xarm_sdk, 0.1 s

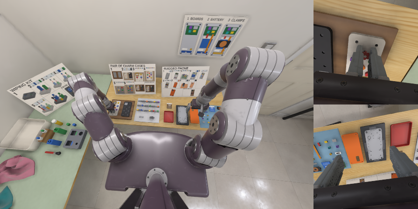R 336 -241 1050, 0 0 -100, 0 100 0, 94. L 387 427 852, 0 0 -100, 1 100 0, 15. Base. Camera 8 5 1710, 48 3 -88, 6 -100 0
right.set_servo_cartesian([335.7, -240.9, 1050.3, -180.0, -0.1, -180.0])
right.set_gripper_position(850)
left.set_servo_cartesian([386.8, 427.3, 852.4, -179.8, 0.1, 179.6])
left.set_gripper_position(138)
base.move(0.0, 0.0, 0.0)

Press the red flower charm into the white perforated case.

right.set_servo_cartesian([335.7, -240.6, 1050.3, -180.0, -0.1, -180.0])
left.set_servo_cartesian([387.2, 426.6, 852.2, -179.8, 0.1, 179.6])
left.set_gripper_position(3)
